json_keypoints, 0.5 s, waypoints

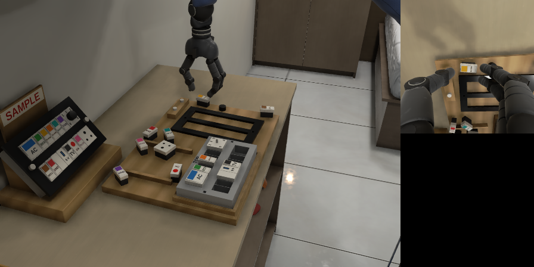R 813 -344 90, -1 0 -100, -96 29 1, 54, tips 0 -39 177, 15 37 178, -15 37 178. Base. Camera 587 877 697, 16 -83 -54, -98 -18 -1
{"arm": {"points": [813.5, -343.9, 209.5, 848.0, -354.5, 89.3, 777.6, -333.1, 89.8], "thumb": [0.0, -39.0, 177.1], "index": [15.2, 37.1, 178.4], "middle": [-15.2, 37.1, 178.1]}, "base": [0.0, 0.0, 0.000]}

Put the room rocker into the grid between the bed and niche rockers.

{"arm": {"points": [809.5, -344.3, 181.1, 837.5, -353.1, 61.0, 780.0, -335.1, 61.3], "thumb": [0.0, -30.9, 177.1], "index": [15.2, 29.4, 178.4], "middle": [-15.2, 30.5, 178.1]}, "base": [-0.1, 0.2, 0.000]}
